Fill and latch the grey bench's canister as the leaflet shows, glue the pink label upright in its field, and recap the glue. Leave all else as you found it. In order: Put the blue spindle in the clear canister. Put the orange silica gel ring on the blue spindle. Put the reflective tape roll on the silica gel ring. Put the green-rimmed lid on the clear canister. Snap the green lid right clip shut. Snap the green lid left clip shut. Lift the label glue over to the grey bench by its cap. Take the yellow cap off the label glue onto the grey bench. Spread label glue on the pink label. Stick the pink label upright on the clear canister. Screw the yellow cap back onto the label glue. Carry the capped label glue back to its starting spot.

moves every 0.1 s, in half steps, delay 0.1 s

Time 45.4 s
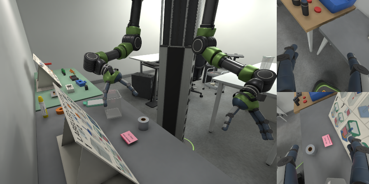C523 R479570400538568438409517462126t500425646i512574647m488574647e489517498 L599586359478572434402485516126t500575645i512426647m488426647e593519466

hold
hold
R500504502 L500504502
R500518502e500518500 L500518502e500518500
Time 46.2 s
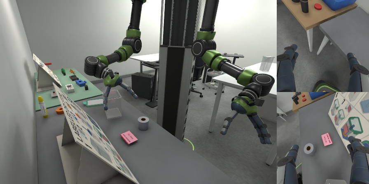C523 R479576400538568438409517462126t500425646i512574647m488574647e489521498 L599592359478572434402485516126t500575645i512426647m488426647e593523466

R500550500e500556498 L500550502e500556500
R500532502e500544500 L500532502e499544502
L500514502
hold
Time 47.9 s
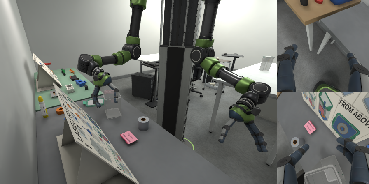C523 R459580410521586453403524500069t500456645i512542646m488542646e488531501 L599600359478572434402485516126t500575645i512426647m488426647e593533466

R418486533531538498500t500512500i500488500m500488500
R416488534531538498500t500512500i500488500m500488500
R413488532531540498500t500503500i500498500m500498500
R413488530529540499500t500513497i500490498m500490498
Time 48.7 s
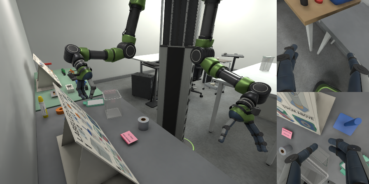C523 R432577421509597477414519548025t500479644i512522646m488522646e479528497 L599600359478572434402485516126t500575645i512426647m488426647e593533466

R417490515523544502500t500496502i500502501m500502501
R423492505523544502500
R428494492522542505500
R441496478518540506500
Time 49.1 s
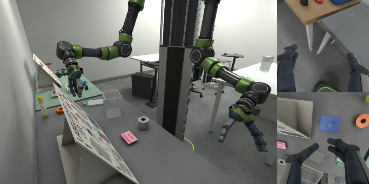C523 R418575424505599489428511569024t500479645i512521646m488521646e472526494 L599600359478572434402485516126t500575645i512426647m488426647e593533466

R454498466516536506500
R469498467512530505500
R482500470507522504500
R491498482
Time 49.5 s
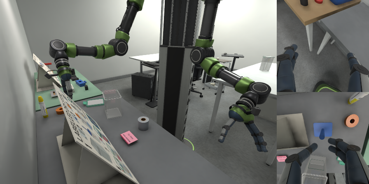C523 R409575419501600499445501584027t500477646i512522646m488522646e466522488 L599600359478572434402485516126t500575645i512426647m488426647e593533466

hold
R500498498
R502500500500500500500
hold
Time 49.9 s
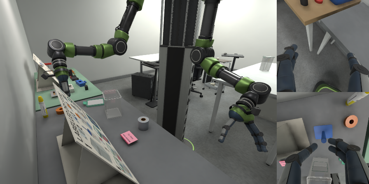C523 R408575417500600500448500586027t500477646i512522646m488522646e466522487 L599600360478572434402485516126t500575645i512426647m488426647e593533466

hold
R500498502
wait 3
R503496503
hold
hold
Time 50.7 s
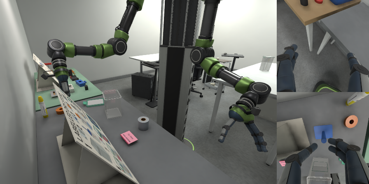C523 R408575418500600500448500586027t500477646i512522646m488522646e466522487 L599600359478572434402485516126t500575645i512426647m488426647e593533466

hold
hold
R502516501
R503534503
R503550503
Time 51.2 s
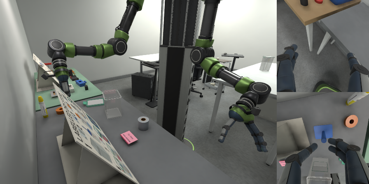C523 R408576418500600500448500586027t500477646i512522646m488522646e466522487 L599600359478572434402485516126t500575645i512426647m488426647e593533466

R501552504
R500546502
R500534502
R502520501
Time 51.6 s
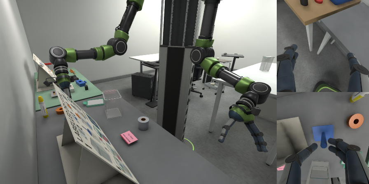C523 R408585418500600500448500586027t500477646i512522646m488522646e466521487 L599600359478572434402485516126t500575645i512426647m488426647e593533466

hold
hold
hold
hold
Rt500505500i500496500m500496500
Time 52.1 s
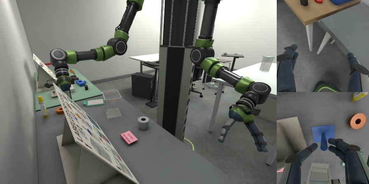C523 R409586418500600500448500586027t500477646i512522646m488522646e466522487 L599600359478572434402485516126t500575645i512426647m488426647e593533466

Rt500511500i500489500m500489500
Rt500504499i500498500m500498500
Rt500503500i500498500m500498500
Rt500504500i500495500m500495500
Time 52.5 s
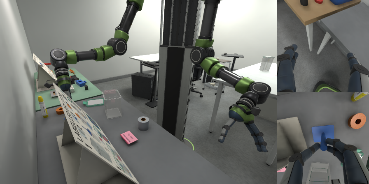C523 R409586418500600500448500586016t500484645i512517647m488517646e466522487 L599600359478572434402485516126t500575645i512426647m488426647e593533466

Ri500495500m500495500
Ri500495500m500495500
Rt500503498i500497499m500499499
R500500502t500508496i500494497m500496498
Rt500511495i500491496m500493497
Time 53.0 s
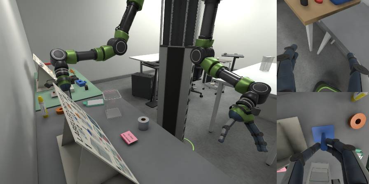C523 R409586418500600500448500586009t500487645i512514647m488512646e466522487 L599600359478572434402485516126t500575645i512426647m488426647e593533466

R500496502t500508497i500493497m500495498
R500478502t500508497i500492497
R502456501
R512432505499504502500
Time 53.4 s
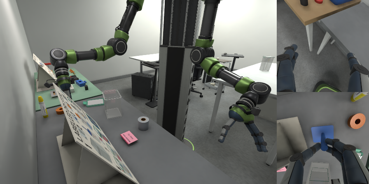C523 R409585418500600500448500586008t500488645i512514647m488512646e466522487 L599600359478572434402485516126t500575645i512426647m488426647e593533466

R527416508499508504500
R550406516499512504500
R570402523499512504500t500509497i500491497m500495498
R584400530499512502500t500510496m500494498
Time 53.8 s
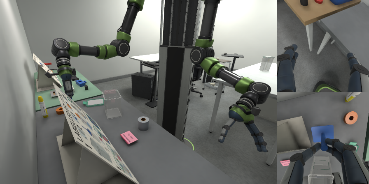C523 R413572419498600499452500588008t500488645i512514647m488512646e470524490 L599600359478572434402485516126t500575645i512426647m488426647e593533466

R591400535499512502500t500511495i500489496m500493497
R596402536500512500500t500511495
R596406537500512500500m500492497
R601414540500510498500i500488495
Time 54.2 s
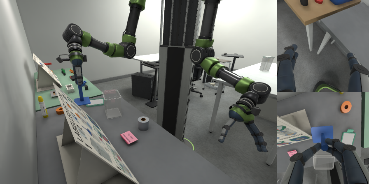C523 R427556424496600499458500591007t500489644i512514647m488511646e480529496 L599600360478572434402485516126t500575645i512426647m488426647e593533466

R603424542500510498500
R610446544501508496500
R615472545500508494500
R610498544502506493500
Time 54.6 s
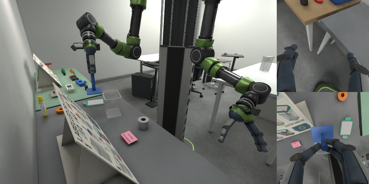C523 R444545430497600498463500593007t500489644i512514646m488511646e488531502 L599600359478572434402485516126t500575645i512426647m488426647e593533466

R597514539
R574520533503504495500
R553518524
R533512514
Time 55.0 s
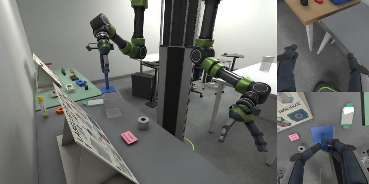C523 R459547436499600500465500594007t500489644i512514646m488511646e498533512 L599600359478572434402485516126t500575645i512426647m488426647e593533466

hold
hold
hold
hold
R503508503503498503500
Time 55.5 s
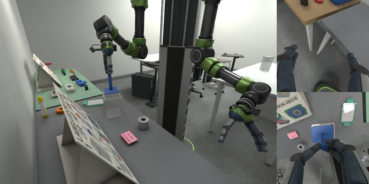C523 R461548437500600500466500594007t500489644i512514646m488511646e500533515 L599600359478572434402485516126t500575645i512426647m488426647e593533466

R505520503508496506500
R507530502
R505536503
R502550501502498501500
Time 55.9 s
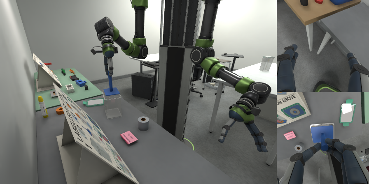C523 R462552437498600503464496593007t500489644i512514646m488511646e501533516 L599600359478572434402485516126t500575645i512426647m488426647e593533466

R500568502
R500584502t500506498i500490496m500496499
R501594504t500507498
R501598504t500509497i500489496m500495498
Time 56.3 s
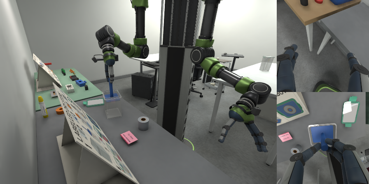C523 R462564437498600504464495593007t500488645i512514646m488511646e503533519 L599600359478572434402485516126t500575645i512426647m488426647e593533466

R500598502t500510495i500488495m500494497
R500590502t500511495m500493497
R500580502
R501562504
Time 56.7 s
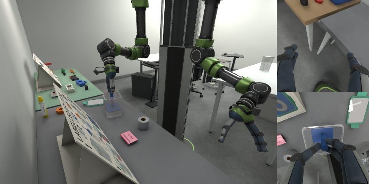C523 R462579437498600504464495593007t500489645i512514646m488511646e505533522 L599600359478572434402485516126t500575645i512426647m488426647e593533466

R501544504
R501526504
Rt500506498i500490496m500497499
hold
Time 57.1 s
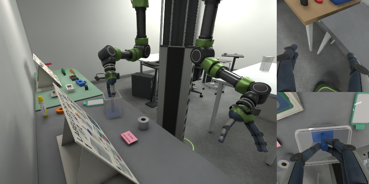C523 R462585437497600504464495593007t500489645i512514646m488511646e506533522 L599600359478572434402485516126t500575645i512426647m488426647e593533466

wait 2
Rt500504498i500495498m500498499
Rt500501500i500499500m500499500
Rt500499500i500502500m500502500
Rt500497500i500503500m500503500
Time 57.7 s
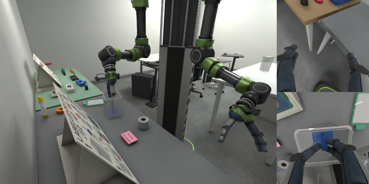C523 R462585437497600504464495593009t500487645i512515647m488512646e506533522 L599600359478572434402485516126t500575645i512426647m488426647e593533466

Rt500496500i500503500m500504500
Rt500497500
hold
Rt500498500i500500499
R500488502m500501500
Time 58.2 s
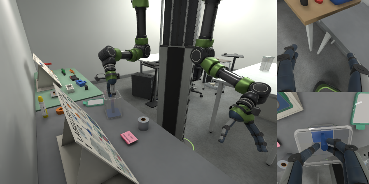C523 R462585437497600504464495593016t500484645i512518647m488516646e506533522 L599600359478572434402485516126t500575645i512426647m488426647e593533466

R500468502m500501500
R500450500498500500500
R498442500497500503500m500501500
R483442504492498508500
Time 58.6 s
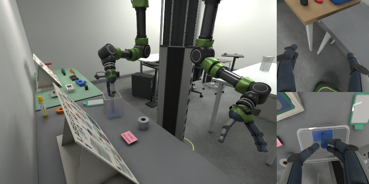C523 R462582437497600504464495593018t500482645i512517646m488517646e506533522 L599600359478572434402485516126t500575645i512426647m488426647e593533466

R456446507485496514500
R424454511478496520500
R396466512475496523500
R377486513475498525500
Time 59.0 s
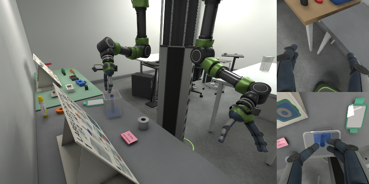C523 R455572437490599495462501593018t500482645i512517646m488517646e507533523 L599600359478572434402485516126t500575645i512426647m488426647e593533466

R369508513477500524500
R367526513481502523500
R367540513486502520500
R369546511490502517500
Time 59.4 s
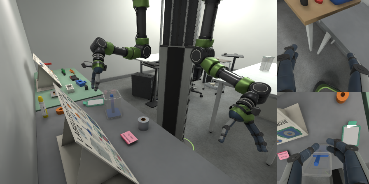C523 R437573439479596484461507592018t500482645i512517646m488517646e506533520 L599600359478572434402485516126t500575645i512426647m488426647e593533466

R373552512495502514500
R372554510499504511500
R374556509502504508500
R374556509505504505500
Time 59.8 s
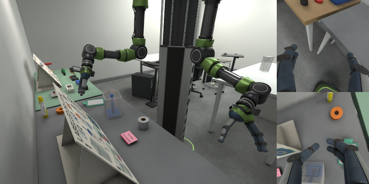C523 R413582440471594481462507592018t500482645i512517646m488517646e494533512 L599600359478572434402485516126t500575645i512426647m488426647e593533466

R374554509507504504500
R378552508507504502500
R390546507507504502500
R409538507507504502500
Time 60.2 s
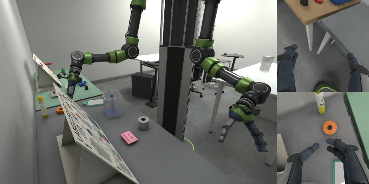C523 R393591442469594485464503593018t500482645i512517646m488517646e479530505 L599600359478572434402485516126t500575645i512426647m488426647e593533466

R434528507
R456516505504502501500
R478508503
hold
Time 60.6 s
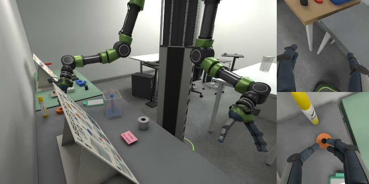C523 R382596442468594487465501594018t500482645i512517646m488517646e471527502 L599600359478572434402485516126t500575645i512426647m488426647e593533466

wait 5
R502498500
hold
hold
R502508500t500490500i500509500m500509500
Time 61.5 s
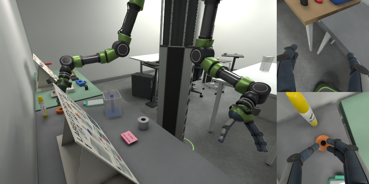C523 R381596442468594488466500594018t500482645i512517646m488517646e470527501 L599600360478572434402485516126t500575645i512426647m488426647e593533466

R502520500t500482500i500517500m500518500
R502532500t500476500i500524500m500524500
R500540500
R500542502i500511500
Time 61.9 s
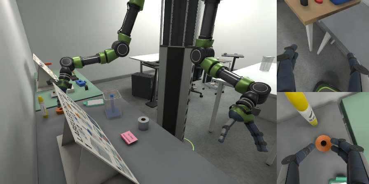C523 R381599442468594488466500594056t500463645i512536646m488536647e469526501 L599600360478572434402485516126t500575645i512426647m488426647e593533466

R502540501
R502534501
R502528501
R502522501
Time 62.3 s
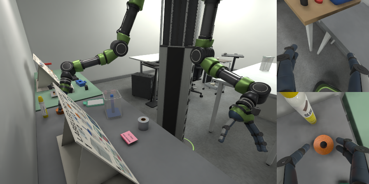C523 R381606442468594488466500594069t500457645i512542646m488542646e467525500 L599600359478572434402485516126t500575645i512426647m488426647e593533466

R502516501
R500510502
hold
hold
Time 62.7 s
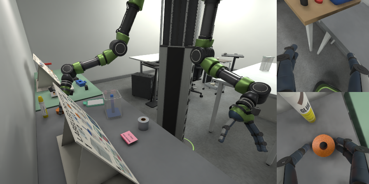C523 R381609442468594488466500594069t500456645i512542646m488542646e466525499 L599600360478572434402485516126t500575645i512426647m488426647e593533466

hold
hold
Rt500505500i500495500m500495500 Lt500491500i500509500m500509500
Lt500488500i500512500m500512500
Rt500505500i500495500m500495500 Lt500489500i500511500m500511500
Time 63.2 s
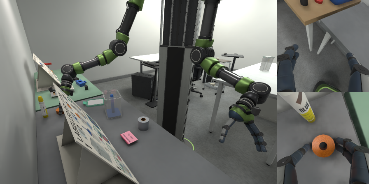C523 R381609442468594488466500594065t500459645i512540646m488540646e466525499 L599600360478572434402485516122t500570646i512431647m488431647e593533466

Rt500505500i500495500m500495500 Lt500489499i500511499m500511499
Rt500505500i500495500m500495500 Lt500489500i500511500m500511500
Rt500505500i500495500m500495500 Lt500489500i500511500m500511500
Rt500505500i500495500m500495500 Lt500488500i500512500m500512500
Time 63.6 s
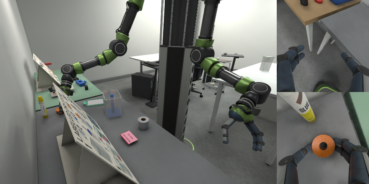C523 R381609442468594488466500594054t500464645i512535646m488535646e466525499 L599600360478572434402485516093t500556646i512445647m488445647e593533466

Rt500501500i500499500m500499500 Lt500488500i500511500m500511500
Rt500505499i500497500m500497500 Lt500498500i500502500m500502500
Rt500508498i500495499m500494499 Lt500494500i500505500m500505500
Rt500509498i500494499 Lt500499500i500501500m500501500
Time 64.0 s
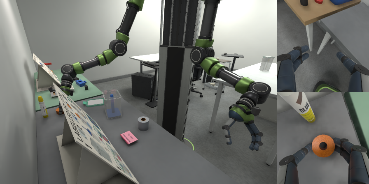C523 R381609442468594488466500594052t500465645i512534646m488534647e466525499 L599600360478572434402485516074t500546646i512455647m488455647e593533466

Rt500509499i500492499m500492499 Lt500495500i500504500m500504500
Lt500499500i500502500m500502500
Lt500497500i500503500m500503500
R502488500i500493499 L492500502502502500500t500500499i500501500m500501500
R502466500 L478500503507508496500t500501500
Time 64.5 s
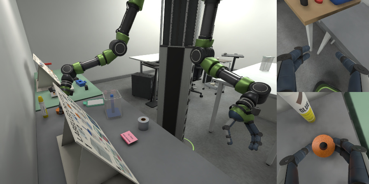C523 R381609442468594488466500594051t500466645i512534646m488534646e466525499 L599600360478572434402485516067t500542646i512458647m488458647e593533466

R510446499 L452498506515514492500t500501500
R527434499499500502500 L422498511521522486500
R555428498499502502500 L398496520525528483500
R585426495 L382494530526530481500
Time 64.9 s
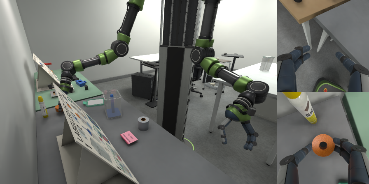C523 R383601442468594488466500594050t500466645i512534646m488533646e472527502 L590600361477578442403488522067t500543645i512459647m488459647e594533467

R610424493499502502500 L374490538526532481500
R626426491499502502500 L371486545524532481500
R632428491499502502500 L371484551518532483500
R634430491 L373482559513530486500
